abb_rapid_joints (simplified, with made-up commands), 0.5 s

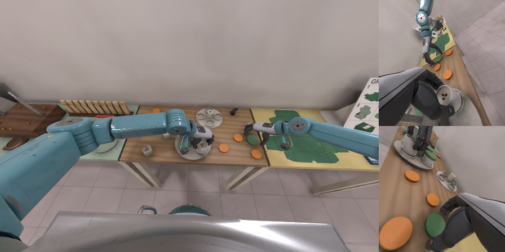R joints 69 62 -96 86 102 -26 -36, 493 -320 805, 0 0 -100, 70 71 0, 74, tips 15 2 125, 21 91 126, 4 91 125. L joints 65 21 -86 99 52 -51 13, 419 -46 852, 0 0 -100, -38 92 0, 45, tips 15 -16 124, 21 -77 125, 4 -76 125. Torso joints 326. Base. Head 2 53. Camera 136 3 1373, 60 2 -80, 4 -100 0
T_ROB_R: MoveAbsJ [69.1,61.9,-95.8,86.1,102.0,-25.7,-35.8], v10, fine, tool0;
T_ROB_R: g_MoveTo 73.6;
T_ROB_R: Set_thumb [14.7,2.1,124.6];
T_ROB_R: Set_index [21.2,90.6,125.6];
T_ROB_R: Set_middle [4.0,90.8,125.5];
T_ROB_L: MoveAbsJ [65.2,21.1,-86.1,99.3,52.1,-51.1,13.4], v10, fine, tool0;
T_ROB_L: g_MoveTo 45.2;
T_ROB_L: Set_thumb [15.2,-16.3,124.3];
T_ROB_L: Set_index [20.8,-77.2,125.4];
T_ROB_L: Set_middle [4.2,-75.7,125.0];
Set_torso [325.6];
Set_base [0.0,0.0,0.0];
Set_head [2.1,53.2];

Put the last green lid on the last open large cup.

T_ROB_R: MoveAbsJ [67.7,61.0,-95.4,84.7,102.8,-24.9,-37.3], v20, fine, tool0;
T_ROB_R: g_MoveTo 73.7;
T_ROB_R: Set_thumb [14.9,2.1,124.3];
T_ROB_R: Set_index [21.3,90.8,125.7];
T_ROB_R: Set_middle [4.0,91.5,125.1];
T_ROB_L: MoveAbsJ [63.9,20.7,-86.6,97.7,51.3,-49.7,12.7], v30, fine, tool0;
T_ROB_L: g_MoveTo 30.0;
T_ROB_L: Set_thumb [17.1,-39.3,119.3];
T_ROB_L: Set_index [20.1,-62.2,122.4];
T_ROB_L: Set_middle [4.7,-68.5,123.1];
